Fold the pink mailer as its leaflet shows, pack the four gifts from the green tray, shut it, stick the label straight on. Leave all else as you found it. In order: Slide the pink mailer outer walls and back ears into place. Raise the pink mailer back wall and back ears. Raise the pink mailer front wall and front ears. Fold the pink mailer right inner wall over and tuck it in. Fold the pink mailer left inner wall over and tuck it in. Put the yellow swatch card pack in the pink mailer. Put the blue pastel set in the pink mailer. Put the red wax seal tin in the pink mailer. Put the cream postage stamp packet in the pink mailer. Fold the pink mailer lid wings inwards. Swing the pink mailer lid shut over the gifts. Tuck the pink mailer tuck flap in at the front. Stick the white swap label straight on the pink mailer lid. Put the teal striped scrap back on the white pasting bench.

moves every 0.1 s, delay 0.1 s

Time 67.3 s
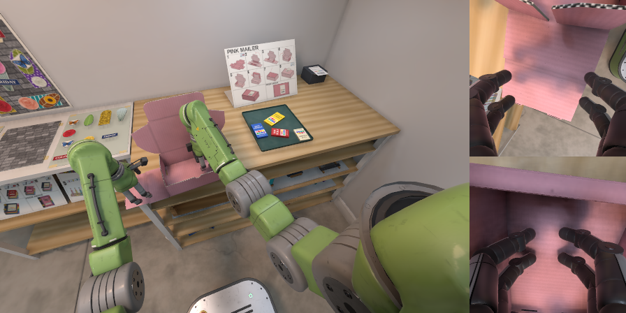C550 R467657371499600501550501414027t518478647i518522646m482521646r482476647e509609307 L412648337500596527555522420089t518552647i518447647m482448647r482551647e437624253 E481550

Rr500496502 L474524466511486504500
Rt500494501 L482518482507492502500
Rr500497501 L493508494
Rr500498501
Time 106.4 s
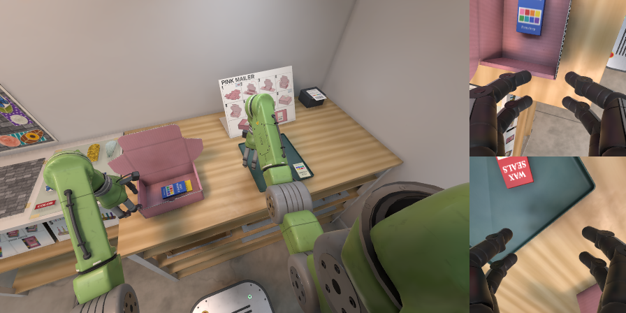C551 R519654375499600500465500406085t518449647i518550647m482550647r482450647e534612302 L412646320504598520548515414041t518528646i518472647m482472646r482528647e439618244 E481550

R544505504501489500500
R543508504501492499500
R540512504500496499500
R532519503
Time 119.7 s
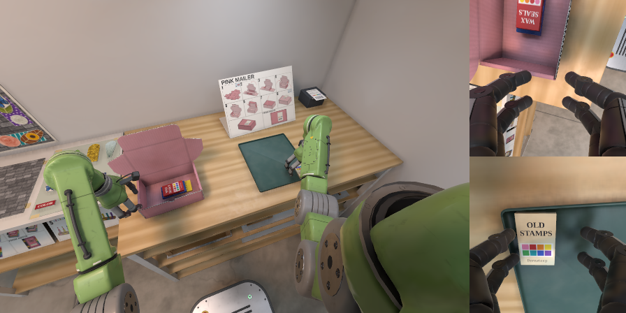C551 R574675375501600500404500472079t518453647i518548646m482548646r482453647e554623301 L412646320504598520548516414041t518528646i518472647m482472646r482528647e439618244 E481550

hold
hold
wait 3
R498499498
hold
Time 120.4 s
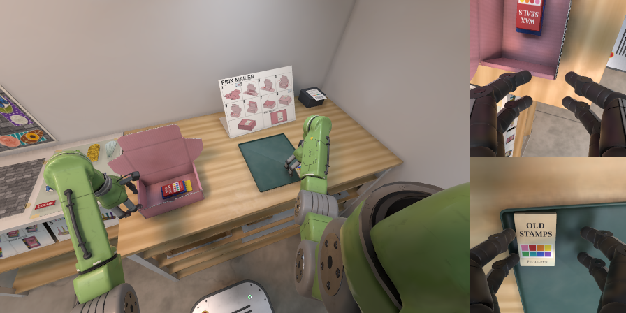C551 R574675375501600500404501472079t518453647i518548646m482548646r482453647e554623301 L412646320504598520548516414041t518528646i518472647m482472646r482528647e439618244 E481550

R499499498
hold
hold
R500500499
R500502499
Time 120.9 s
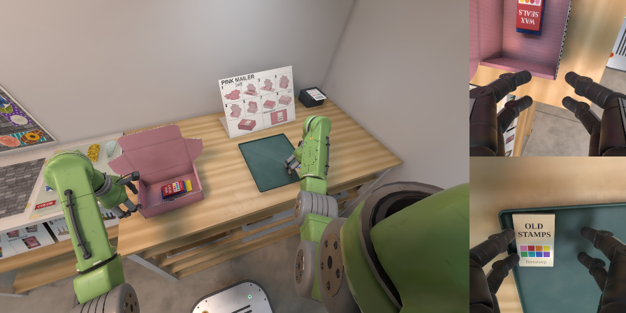C551 R573675375501600500404501472079t518453647i518548646m482548646r482453647e554623300 L412646320504598520548516414041t518528646i518472647m482472646r482528647e439618244 E481550

hold
hold
R498500498r500499500
R496500498
R494500497
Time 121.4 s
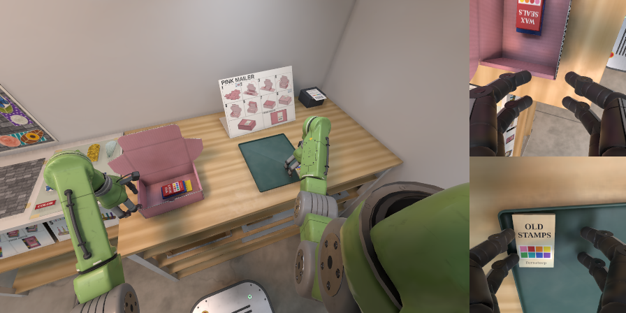C550 R573676375501600500404501472079t518452647i518548646m482548646r482453646e554623300 L412646320504598520548516414041t518528646i518472647m482472646r482528647e439618244 E481550

R492500497
R492500497
R492500497
R494501497r500502501
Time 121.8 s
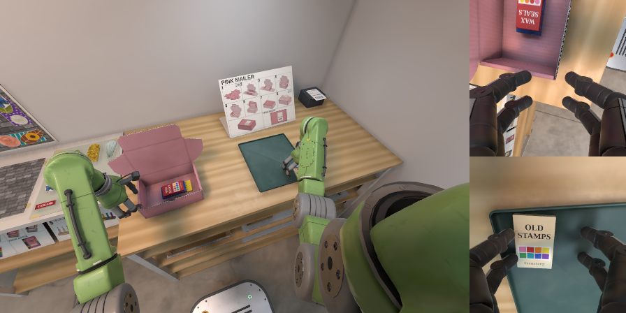C550 R571676374501600500404501472080t518452647i518548646m482548646r482451646e552624299 L412646320504598520548516414041t518528646i518472647m482472646r482528647e439618244 E481550

hold
R501501499
R505501500500500501500r500503500
R506502500
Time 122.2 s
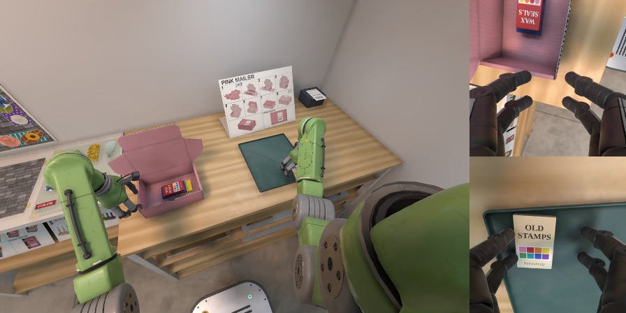C550 R569676374501600500404501472080t518452647i518548646m482548646r482451647e552624299 L412646320504598520548516414041t518528646i518472647m482472646r482528647e439618244 E481550

R504502500
Rr500499500
R500499499r500499500
R500499499
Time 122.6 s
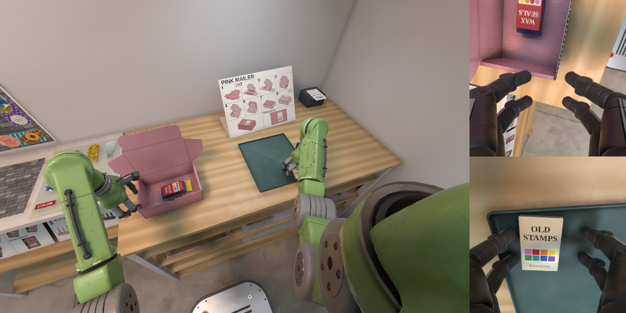C551 R571677374500600500404500472080t518452647i518548646m482548646r482453647e553624299 L412646320504598520548516414041t518528646i518472647m482472646r482528647e439618244 E481550

hold
Rt500502500i500497500m500497500r500503500
R500500499t500505500i500495500m500495500r500505500
R500501499t500504500i500495500m500495500r500505500
Rt500504500i500495500m500495500r500505500
R501502499500501500500t500504500i500495500m500495500r500505500
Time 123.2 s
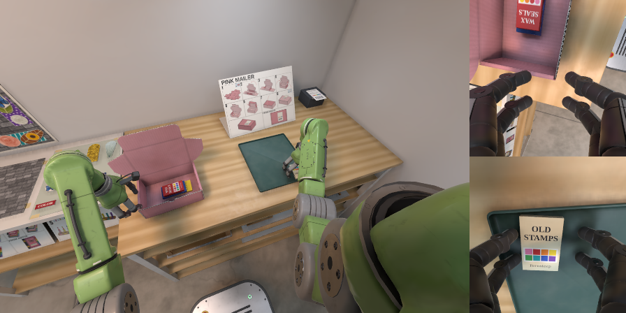C550 R571677374500600500404500472072t518456647i518545646m482544646r482456647e553624299 L412646320504598520548516414041t518528646i518472647m482472646r482528647e439618244 E481550

R502502499500502500500t500504500i500495500m500495500r500505500
R502502499500502500500t500505500i500495500m500495500r500505500
R502502499500502500500t500505500i500495500m500495500r500505500
R502502499500502500500t500505500i500495500m500495500r500505500
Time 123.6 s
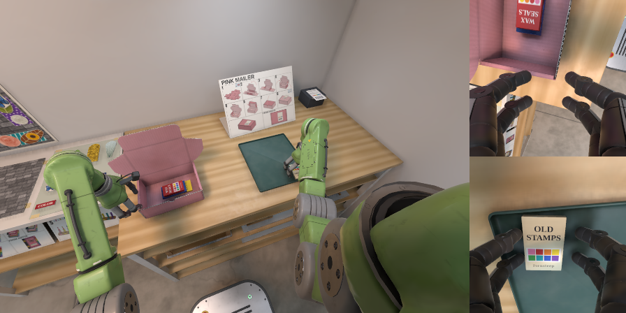C550 R572677374500600501403500475063t518462647i518541646m482539646r482460646e553624300 L412646320504598520548516414041t518528646i518472647m482472646r482528647e439618245 E481550

R502502499499502500500t500505500i500495500m500495500r500505500
R502502499499502499500t500505500i500495500m500495500r500505500
R501502498500502499500t500505500i500495500m500495500r500505500
R501502498500502500500t500505500i500495500r500505500
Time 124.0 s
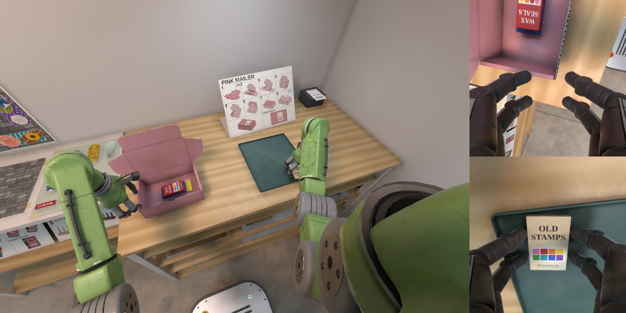C550 R573677375500600500403500477052t518468647i518536646m482536646r482465646e554624300 L412646320504598520548516414041t518528646i518472647m482472646r482528647e439618245 E481550

Rt500505500m500495500r500505500
Rt500499500i500500501m500500501
R501498498t500504499i500495500m500495500r500505500
R500492498t500509498i500486498m500486498r500512498
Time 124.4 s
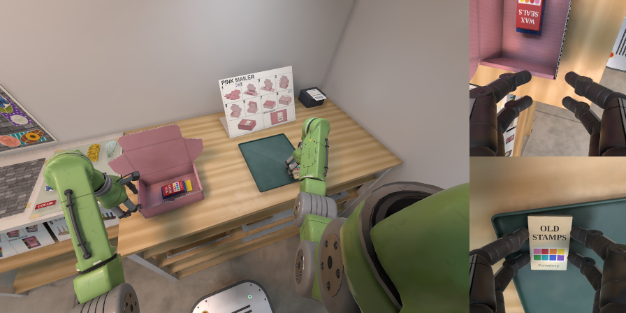C550 R573677375500600500402500479049t518470647i518536646m482534646r482468646e554624300 L412646320504598520548516414041t518528646i518472647m482472646r482528647e439618245 E481550

R500481499t500515496i500478495m500479495r500519495
R500474499m500479494r500519494
R500481499t500515496
Rt500514496
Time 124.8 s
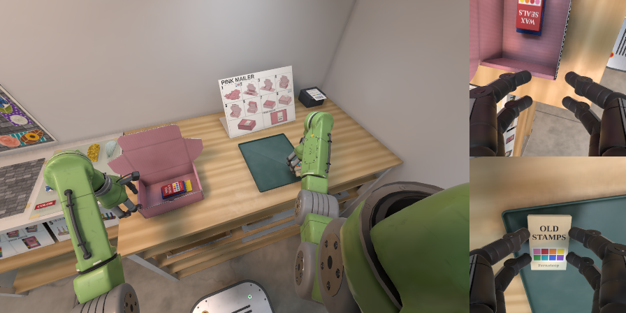C551 R573669374500600500402500479046t518471646i518533646m482532646r482470646e554622300 L412646320504598520548515414041t518528646i518472647m482472646r482528647e439618244 E481550

hold
hold
R495487499500499500500
R489475499500498500500
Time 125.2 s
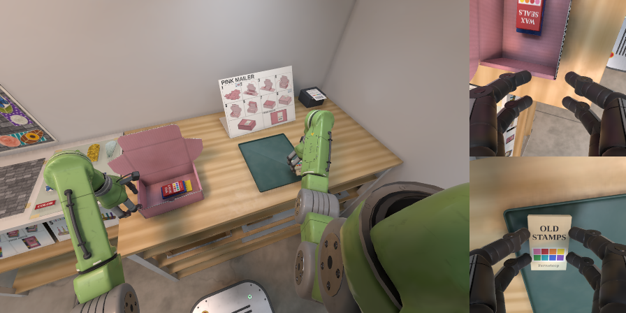C551 R573669374500600500402500479046t518472646i518533646m482532646r482470646e554621301 L412646320504598520548515414041t518528646i518472647m482472646r482528647e439618244 E481550

R480473498500494500500
R471476498500490500500e489485499 Le500501501
R465482497500487500500
R461487498499484500500
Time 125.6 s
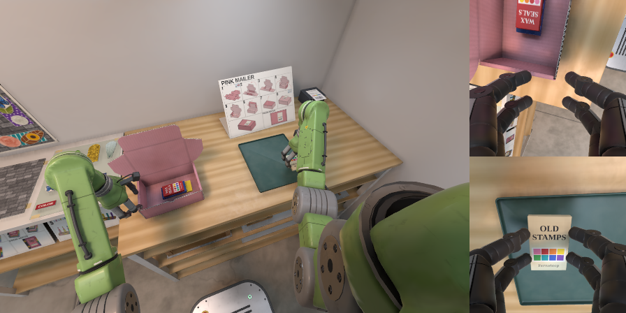C551 R565659374500600500404500470046t518472646i518533646m482532646r482470646e550616301 L412647320504598520548515414041t518528646i518472647m482472646r482528647e439619244 E481550

R457491498499482500500
R455492498500480500500
R454495497500477501500
R453496497500476501500
